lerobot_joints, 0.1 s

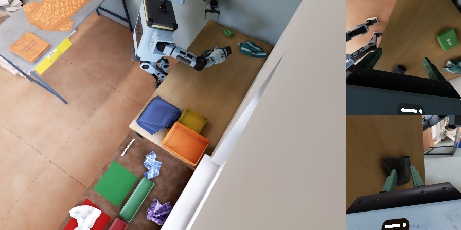R joints 93 36 -79 66 119 -97 -18, 493 -195 79, -53 48 -70, -52 47 72, 36. L joints 112 30 -86 76 101 -87 -67, 574 149 180, -9 -23 -97, 93 -38 0, 110. Torso joints 437. Base. Camera -30 -1452 1725, 4 39 -92, 99 -17 -3
{"right_j1.pos": 92.6, "right_j2.pos": 35.6, "right_j3.pos": -79.4, "right_j4.pos": 66.1, "right_j5.pos": 118.7, "right_j6.pos": -96.7, "right_j7.pos": -18.4, "right_grip.pos": 33, "left_j1.pos": 112.1, "left_j2.pos": 30.4, "left_j3.pos": -86.1, "left_j4.pos": 76.1, "left_j5.pos": 101.2, "left_j6.pos": -87.2, "left_j7.pos": -66.7, "left_grip.pos": 100, "t1.pos": 436.7, "forward.pos": 0.0, "left.pos": 0.0, "turn_left.pos": 0.0}

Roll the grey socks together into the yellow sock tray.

{"right_j1.pos": 94.8, "right_j2.pos": 37.8, "right_j3.pos": -79.8, "right_j4.pos": 72.3, "right_j5.pos": 115.2, "right_j6.pos": -94.5, "right_j7.pos": -14.4, "right_grip.pos": 40, "left_j1.pos": 112.0, "left_j2.pos": 30.4, "left_j3.pos": -86.1, "left_j4.pos": 76.0, "left_j5.pos": 101.2, "left_j6.pos": -87.2, "left_j7.pos": -66.7, "left_grip.pos": 100, "t1.pos": 436.7, "forward.pos": -0.1, "left.pos": 0.0, "turn_left.pos": 0.0}
